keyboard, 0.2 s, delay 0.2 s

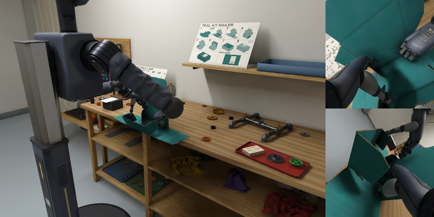R -19 585 1324, 11 92 38, -74 -17 65, 0, tips 18 45 121, 19 60 125, 5 53 122, -13 76 122, -27 77 109. L -158 499 1391, 13 99 0, -71 9 -70, 96, tips 15 17 121, 20 -111 122, 4 -106 125, -13 -107 122, -28 -101 104. Base. Camera 1381, 0 33 94, 100 1 0

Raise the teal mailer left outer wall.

L> a9 f23 s23 i1 e3 j3
